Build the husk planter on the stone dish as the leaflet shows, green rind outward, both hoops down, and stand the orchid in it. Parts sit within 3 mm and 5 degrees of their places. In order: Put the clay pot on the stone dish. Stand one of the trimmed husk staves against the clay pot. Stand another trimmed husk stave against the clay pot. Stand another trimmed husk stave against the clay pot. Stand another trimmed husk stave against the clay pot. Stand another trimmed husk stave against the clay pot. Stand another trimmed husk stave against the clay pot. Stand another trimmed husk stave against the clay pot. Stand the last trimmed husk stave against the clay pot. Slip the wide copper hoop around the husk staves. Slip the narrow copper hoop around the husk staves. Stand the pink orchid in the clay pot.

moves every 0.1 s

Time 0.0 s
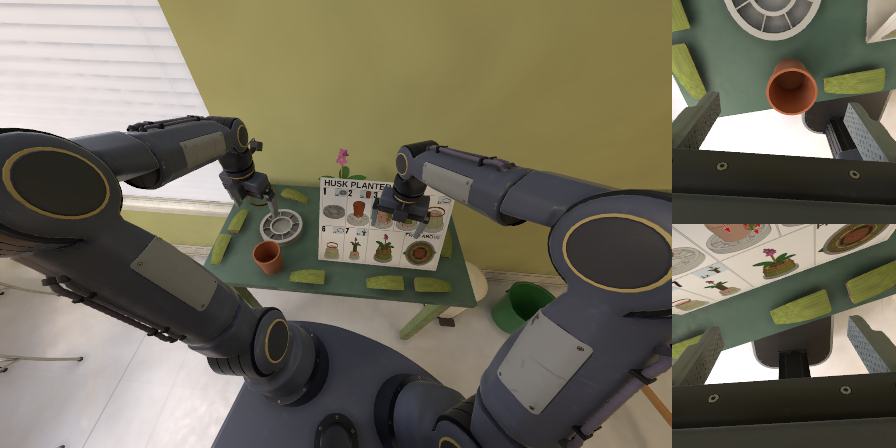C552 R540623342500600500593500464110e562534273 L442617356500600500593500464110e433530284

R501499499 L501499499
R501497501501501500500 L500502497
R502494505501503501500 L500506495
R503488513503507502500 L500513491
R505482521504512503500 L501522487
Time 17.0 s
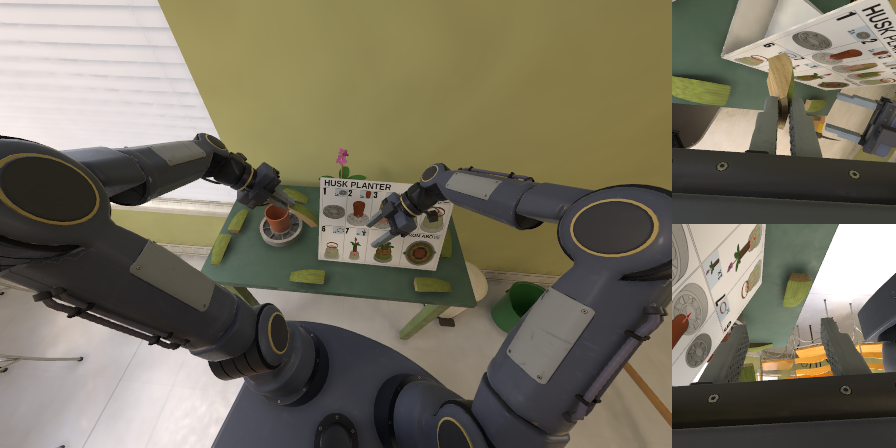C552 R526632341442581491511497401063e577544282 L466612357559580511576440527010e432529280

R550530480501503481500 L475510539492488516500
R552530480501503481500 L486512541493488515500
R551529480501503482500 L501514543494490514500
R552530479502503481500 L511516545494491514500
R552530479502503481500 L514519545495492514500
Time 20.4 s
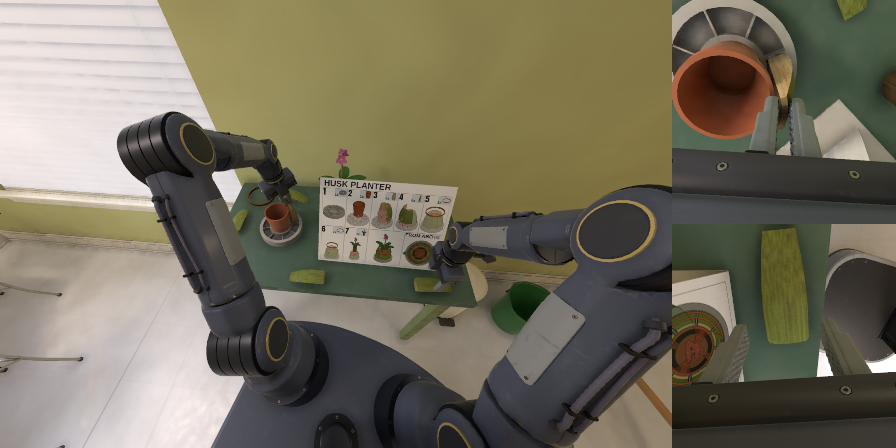C552 R576661322500600500497500400063e573538276 L455648389514599509582483555010e438544320

L501504499
L501503499
hold
hold
L500499499
hold
hold
hold
L500499499500500500513
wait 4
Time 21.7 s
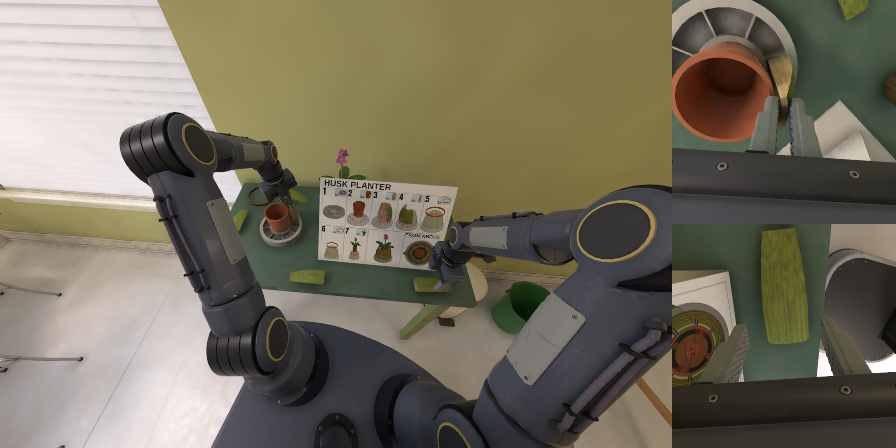C552 R576661322500600500497500400063e573538276 L455648390514599509582483555010e438545321

hold
hold
hold
R501500499 L501499499
R501502499 L501497499
R501506498 L501495499
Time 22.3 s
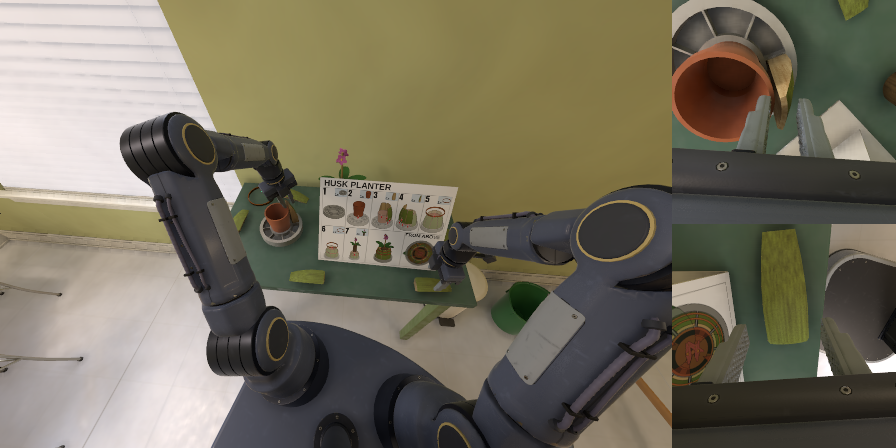C552 R576661322500600500497500400063e573539276 L455648390514599509582483555023e438545321

R501511498 L500489499
R501517498 L500483499
R501522498 L500479499
R500524498 L500479499
R500522498 L500484499
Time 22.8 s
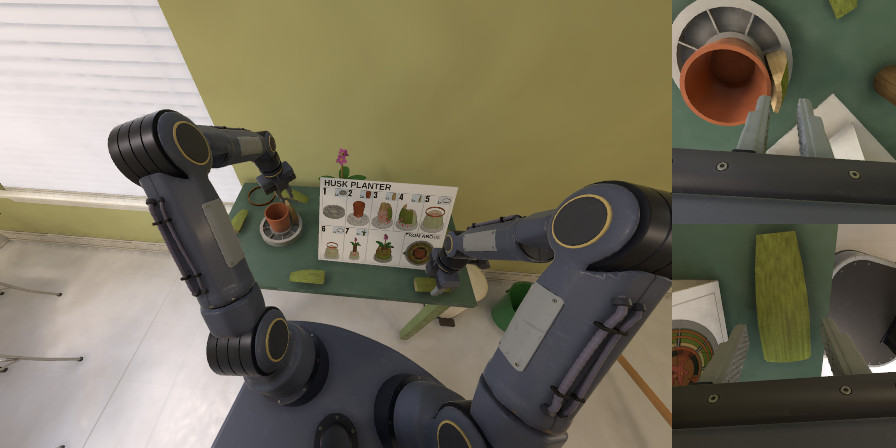C552 R576671321500600500497500400063e573543283 L455640390514599509582483555023e438542317

R500519499 L501489499
R501513499500500500500
R501507499500500500478 L500497499
R500503499
hold
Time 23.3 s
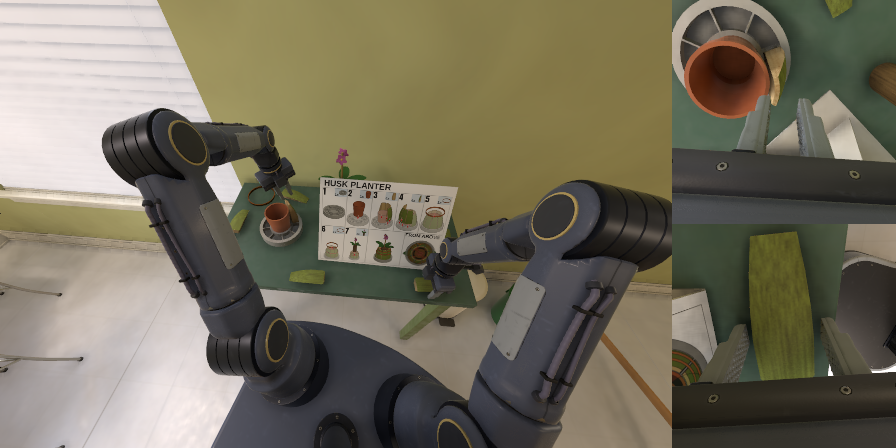C552 R576677321500600500497500400058e574547288 L455637390514599509582483555023e438541316

hold
hold
hold
R501499499 L501499498
R501495499500500500490 L501497496500503499500
R501490499 L502493493499506498509
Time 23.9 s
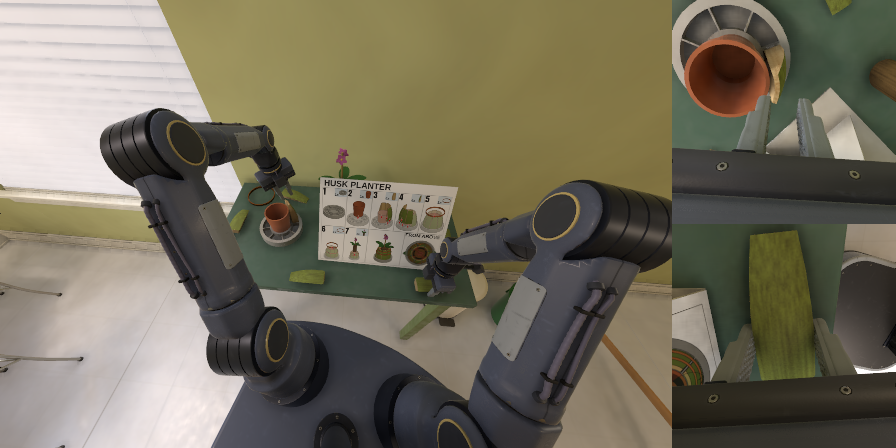C552 R576676321500600500497500400048e574547287 L456637389515599508583483553023e438541316

R500480499500499501500 L502486487498511496500
R500470499500497501500 L503479481498516494500
R499459499501493503500 L504472475498522491500
R498453499502488504500 L506469471498526489500
R499449500504481507500 L507467469500527488500
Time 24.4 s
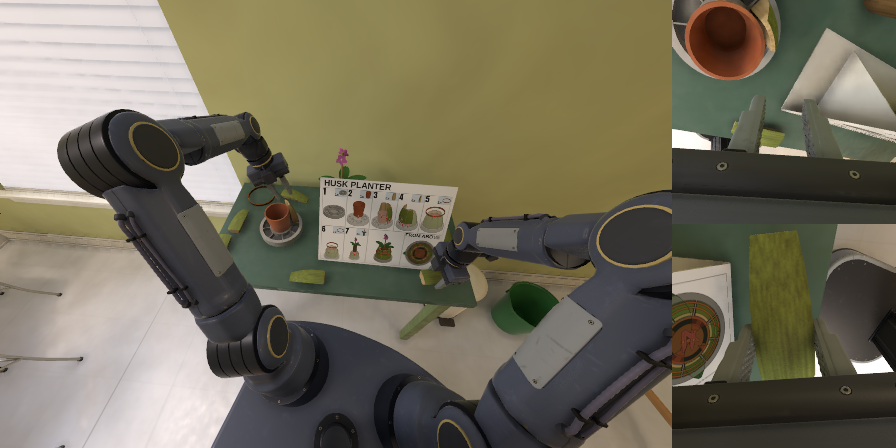C552 R576657321495600502510502401048e576538274 L458625378530595497593472522032e434538309

R499448500505476509500 L507466469501527487500
R498446500507473510500 L506465469501527486500
R497446500508472509500 L506466470502526485500
R496447501509472509500 L505470473503523486500
R495450501510472509500 L504475477503519487500
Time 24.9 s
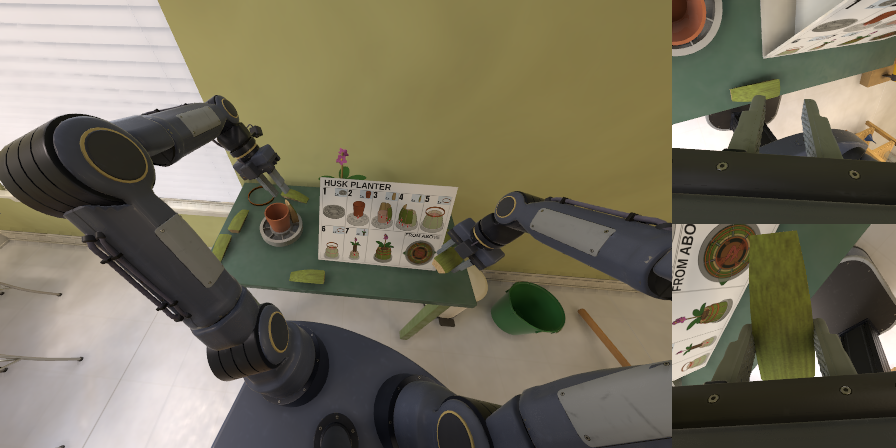C552 R574630322477597509554520418048e584532252 L460608364548586484584450480032e430535299

R488456504512472508500 L503481483502514490500
R478465506513473508500 L502487488501509494500
R465478510514473507500 L501494494
R457489513515474507500 L500498498500501499500
R451495515516474507500 L500499499
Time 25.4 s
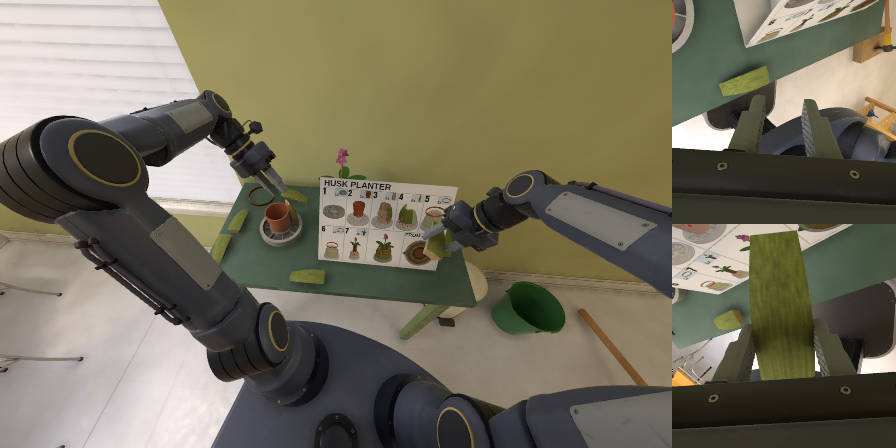C552 R559617327459590516580544459048e585531246 L461604360553582479577443470032e430534297

R448497516517475507500
R446498516518475506500
R447498515519476505500
R447497516520477505500
R447497516521478505500
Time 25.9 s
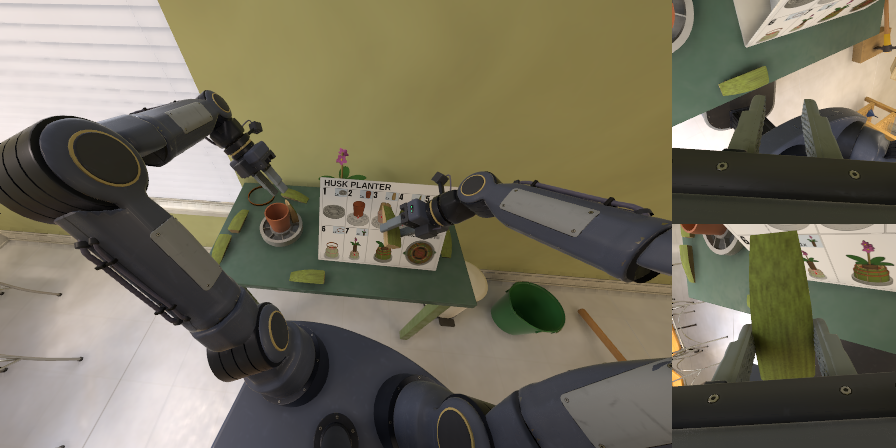C552 R531616336442578522582556513048e586534255 L461604360553582479577443470032e430534296

R447499516522478505500
R448501515523479505500
R449505516524480504500
R450508516524481504500
R451512515525482503500
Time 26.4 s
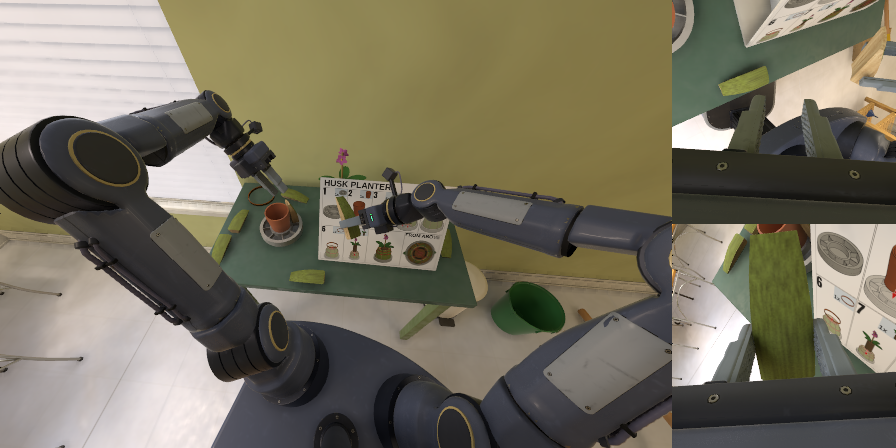C552 R504619345428564527563545563048e589543272 L461604360553582479577443470032e430534296

R452514514526483503500
R452515514526484503500
R453515515526485503500
R457514513525488503500
R462512511522490502500
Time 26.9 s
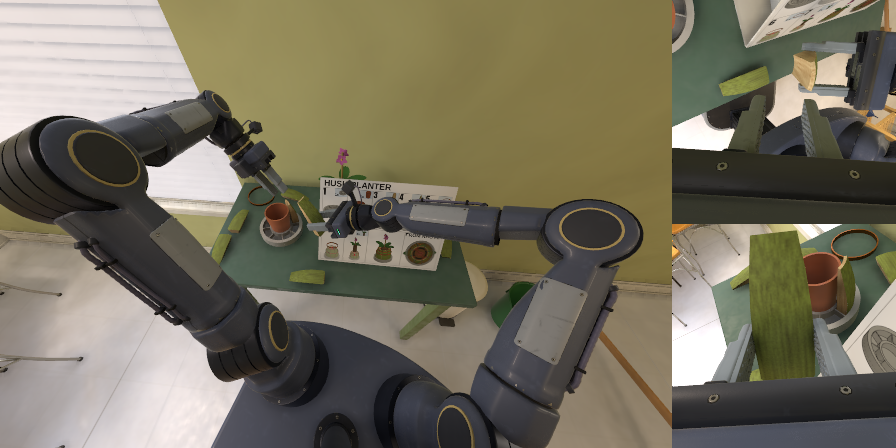C552 R480626353418547532542512590048e590564295 L461604360553582479577443470032e430534296

R473508507516493501500
R483505504511496501500
R493502501505498501500
hold
hold
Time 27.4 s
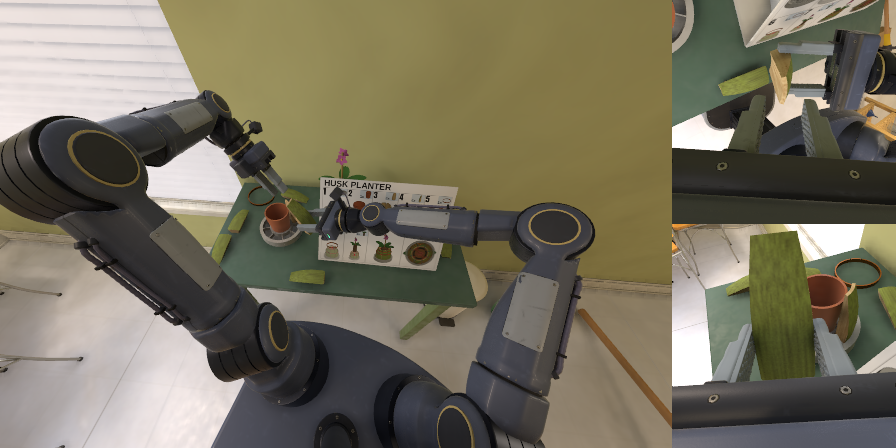C552 R474628355415542532536501593048e588573302 L461604360553582479577443470032e430534296

hold
L502501498
R500500499501500500500 L504504498
L506507496
R501499499 L508510496
L510513495
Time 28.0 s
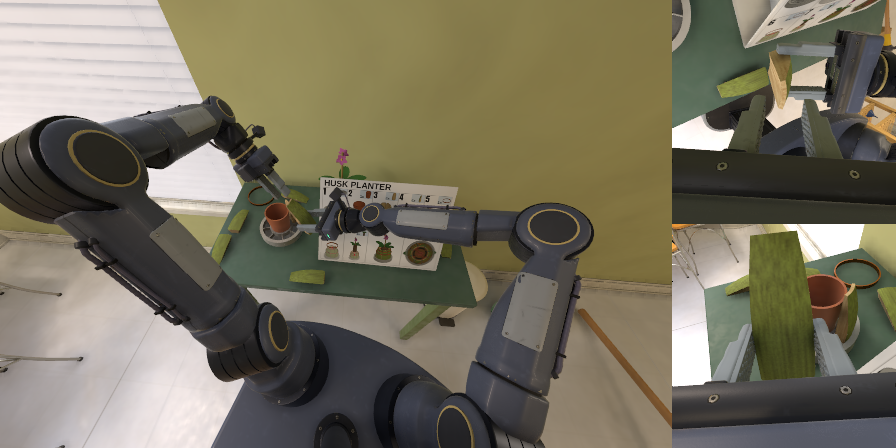C552 R474628355415542533536500593048e588574302 L463607359553582479577443470032e430534296

L511515494
L510513495
L508510496
L505507497
L503504497501500501468
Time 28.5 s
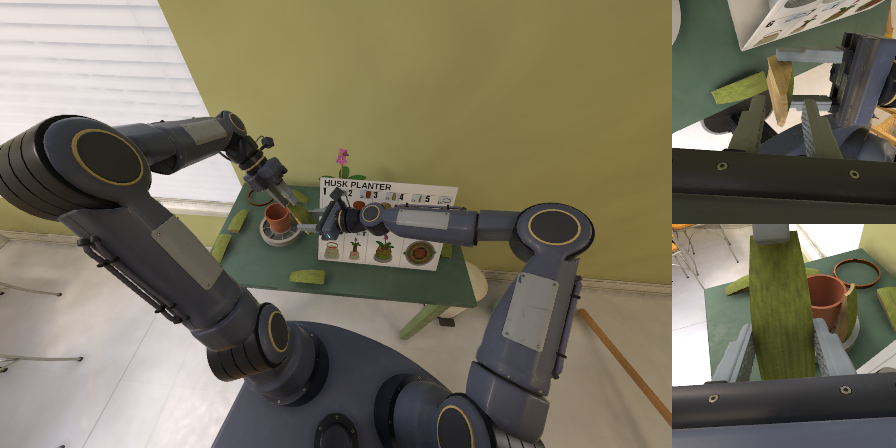C552 R474628355415542533536500593048e588574302 L467613357553582479577443470032e430534297

L502501498
hold
hold
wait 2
R500499498500500500515
hold
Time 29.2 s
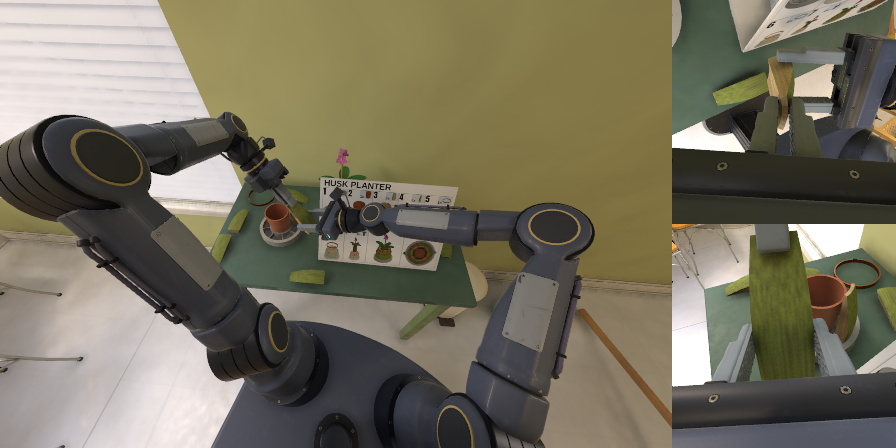C552 R474628355415542533536500593048e588573302 L468614357552583480577444470010e430534297

hold
hold
hold
hold
R502499499
R505498498 L499497499
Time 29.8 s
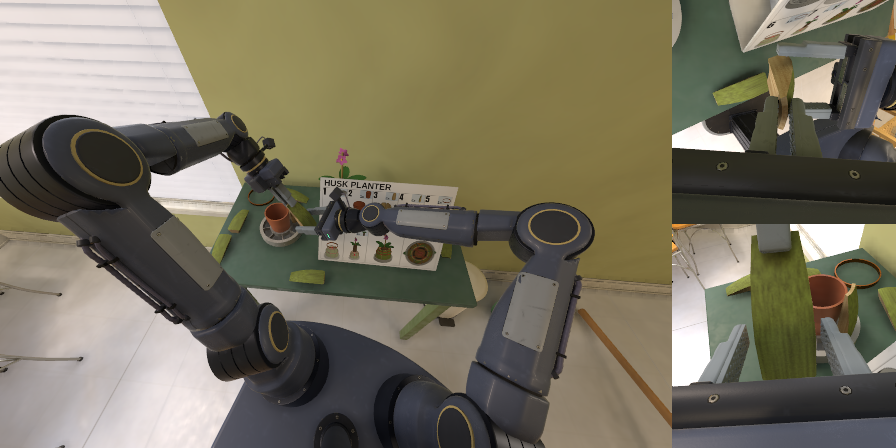C552 R474628355415542532536500593063e588573302 L468614357552583480577444470010e430534297

R509496496 L498495500
R515493492500500499500 L495491501
R520492489500500497500 L494489502
R520496486499499493500 L493492507501499503500
R516505483498498488500 L495499512501497507500
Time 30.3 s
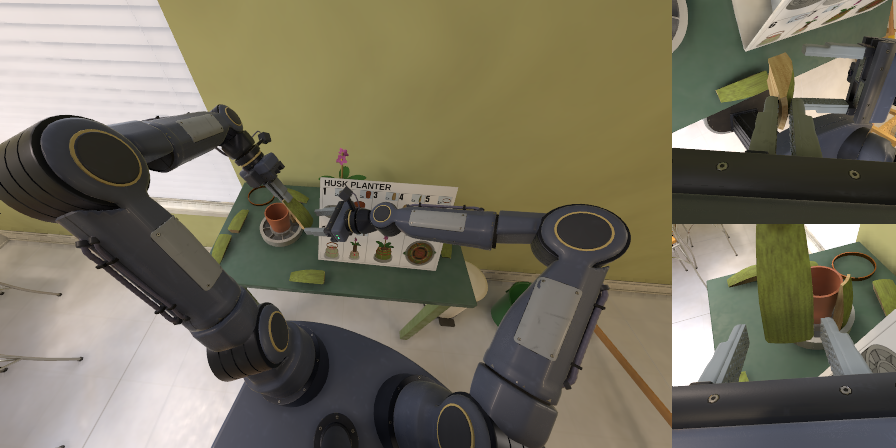C552 R481626351417546532536499593063e592567296 L465610359551584480578445470010e430534297

R508517482497497481500 L498512520503495512500
R500527482496497476500 L502524525504494515500
R495532481495496472500 L504533529505493518500
R494533481494495471500 L504537530506492519500
R495533481494494471500 L501536527506493517500
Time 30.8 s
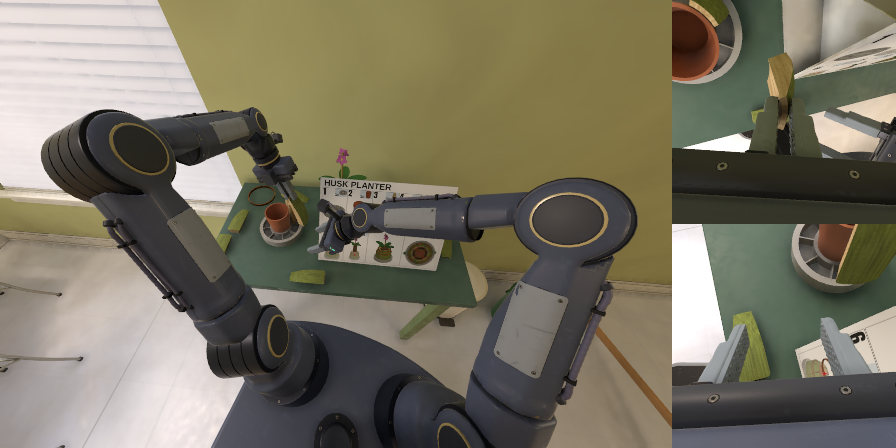C552 R482640342441578522527494596063e565546289 L465623372528595490593470477010e434537307

R495533481494494470500 L498533521505495513500
R495533480493494470500 L492528513504497508500
R495531480492494471500 L488525507503498504500
R496527482493495475500 L487520503
R497522484494495479500 L489516501
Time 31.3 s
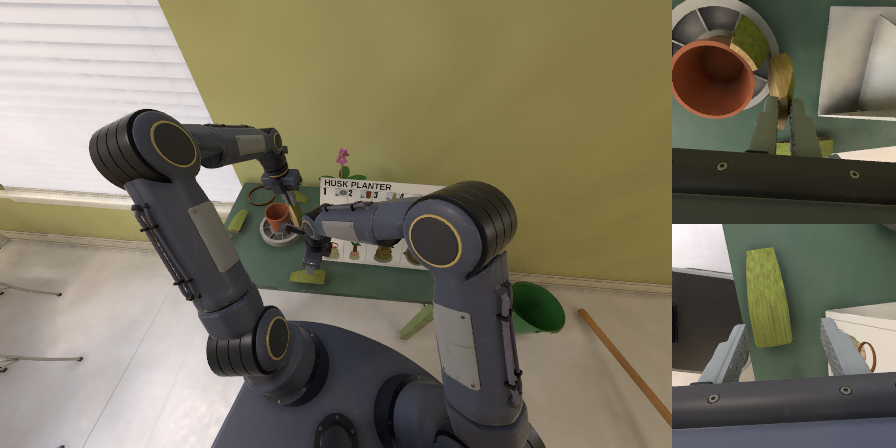C552 R479656333485599506514496599063e531547287 L461638379516599497597484481010e436541315

R498516488495496486500 L493510500500500500500
R499509492497498491500 L496506499
R500504496499499496500
R500501498 L500500499
hold
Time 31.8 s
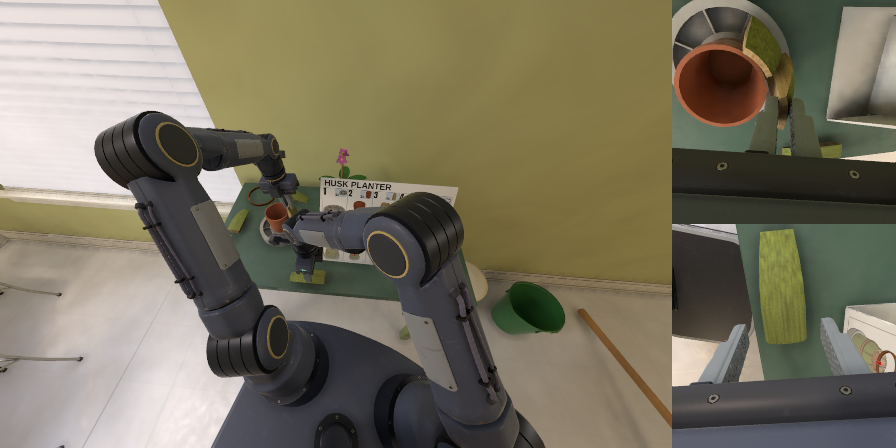C552 R479661330500600501510499600063e522552287 L459642380516599497597484481010e436542316

hold
hold
L499499499
L498500499
L498502499
L498504499
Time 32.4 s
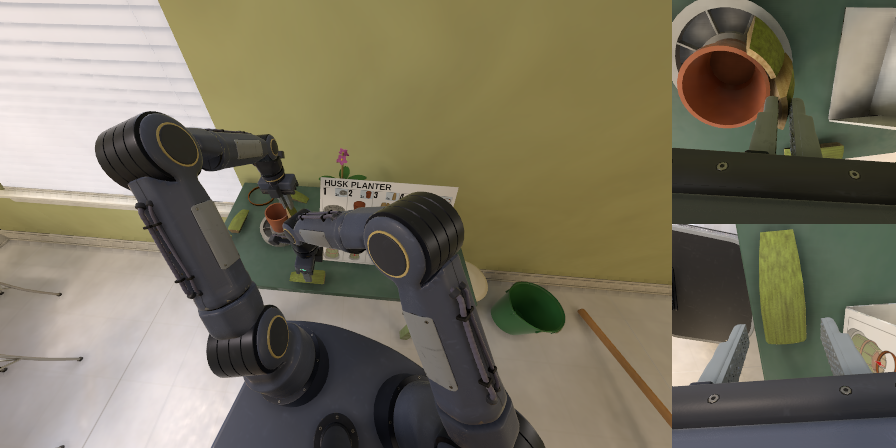C552 R479661330500600501510499600063e522552287 L458642380516599497597484481010e435543316

L498505499
L499504499
L500504499
L500505499
L500505498
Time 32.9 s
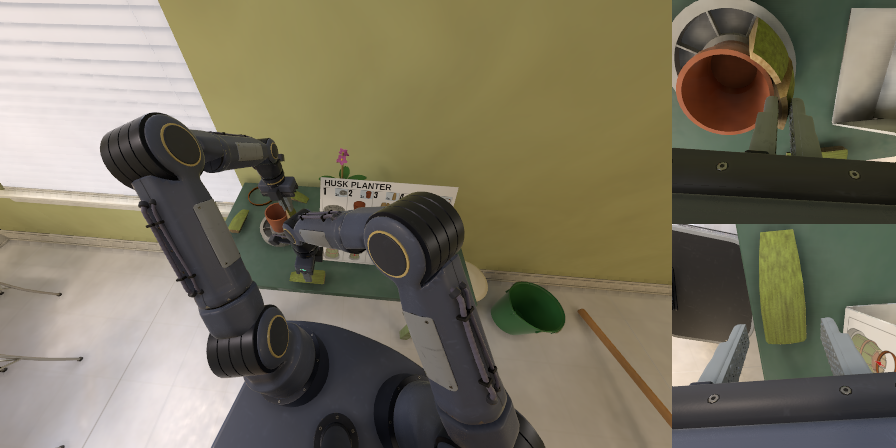C552 R479661330500600501510499600063e522552287 L458645380516599497597484481010e435544318

L500505498
L501505499
L501505499
L501504499
L501503498
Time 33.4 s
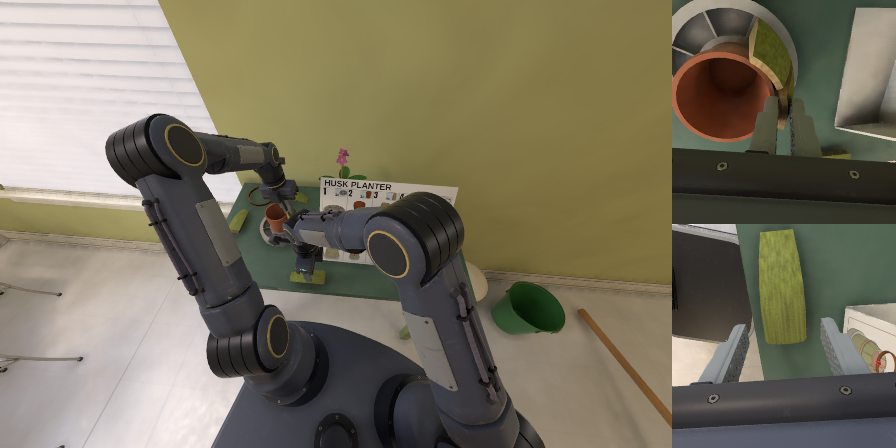C552 R479661330500600501510499600063e522552287 L458648380516599497597484481010e435545319

L501502499
hold
hold
L501499499
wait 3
L500499499500500500513
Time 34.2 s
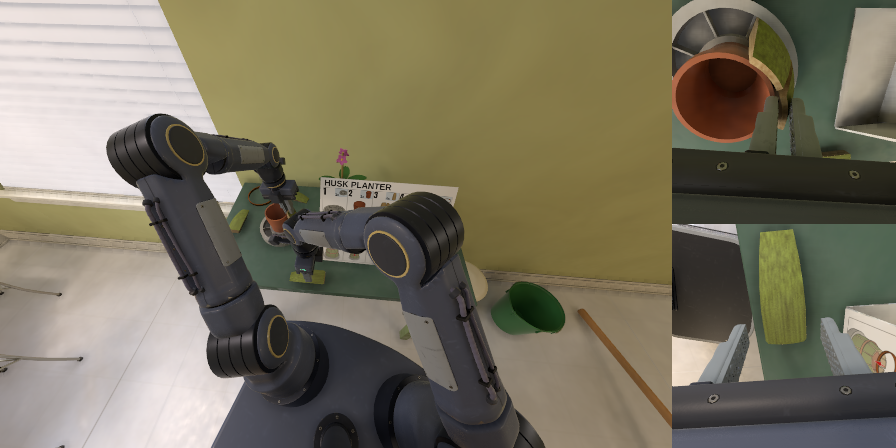C552 R479661330500600501510499600063e522552287 L458648380515599497597484481010e435545319

hold
hold
hold
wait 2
R501500499 L501498498
R501503499 L501497498
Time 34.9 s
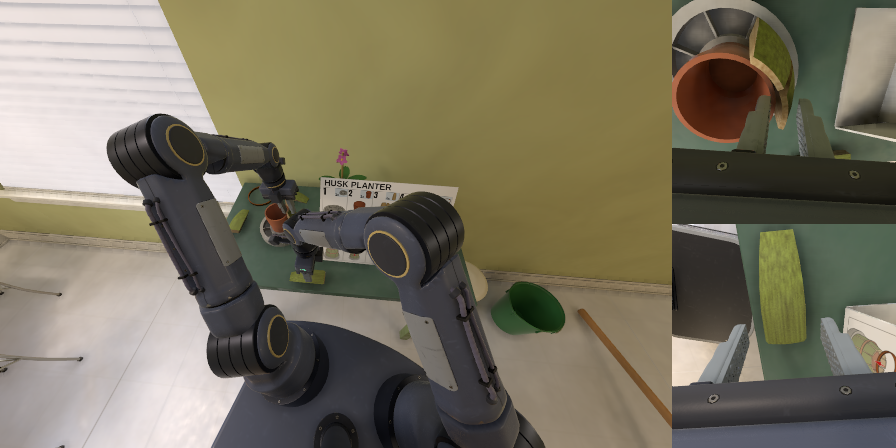C552 R479661330500600501510499600063e522552287 L458648380516599497597484481023e435545319

R500508498 L501493499
R500514498 L501486499
R500519498 L501481499
R501523498499500500500 L501479498
R501523499 L501481498
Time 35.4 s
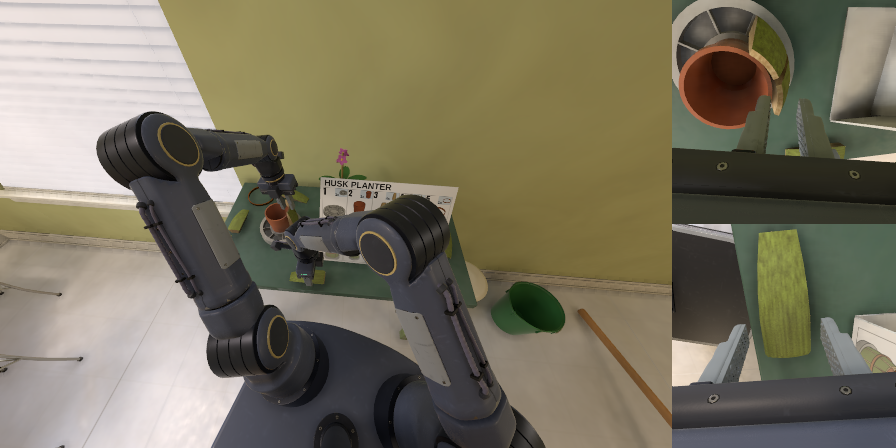C552 R478669329500600500510500600063e519556290 L458642380515599497597484481023e435542316

R501521499 L501485499
R500516499 L500491499
R500510499
R501506499501500500478
hold
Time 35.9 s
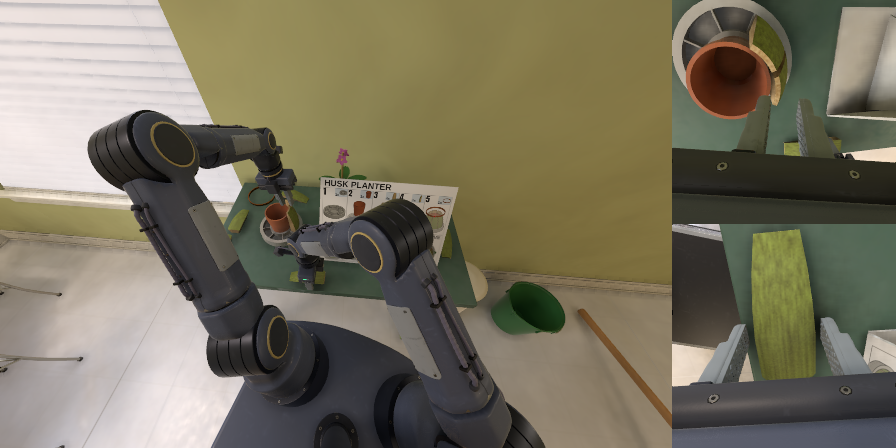C552 R478677329500600500510500600063e517561293 L458638380516599497597484481023e435541314

R501500499500500500500
L501499499
R500499499
hold
R500498499 L500498497500500499500
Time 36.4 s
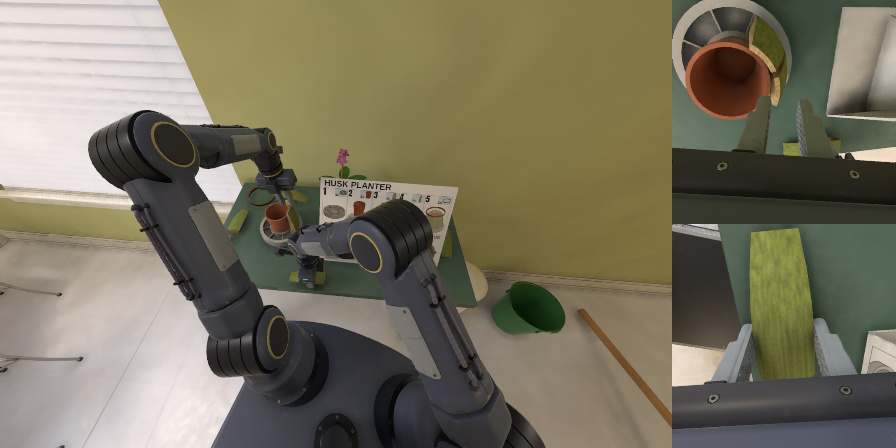C552 R478677329500600500510500600048e517561293 L458638380516599497597484481023e435541315

R501494499 L500495494501499497500
R500488499500500500490 L498490488501498493509
R500479499500500501500 L497484479502495487500
R499473500500499503500 L494480470502493482500
R498468502499497507500 L492479462502491477500
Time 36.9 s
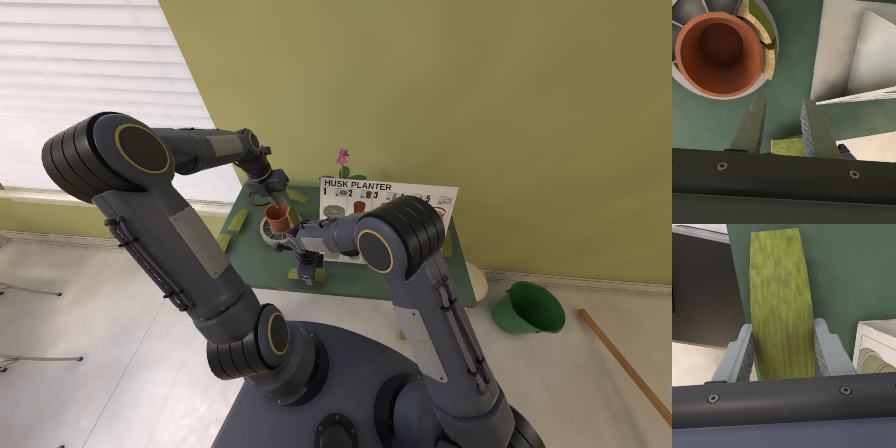C552 R478670330499600500509500600048e521556291 L456632372532595500594468487032e431537304

R495466505498495511500 L491481456501491473500
R492467508498493517500 L489486452500491472500
R490470511498492522500 L489493452499491472500
R489472513499490525500 L488500452499491471500
R489474513500490525500 L489506455498493473500
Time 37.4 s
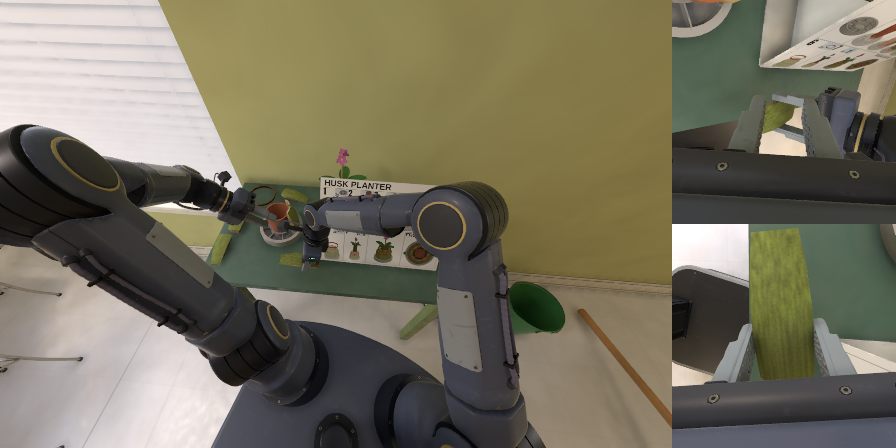C552 R474654335469595495495504600048e541553296 L450627350572569509569428500032e427533290

R490477511500492523500 L490509460498494476500
R493481508500494518500 L493509469498496480500
R496487505500496512500 L495506479499498487500
R498491502501498507500 L497504487499499492500
R499496500 L499501493
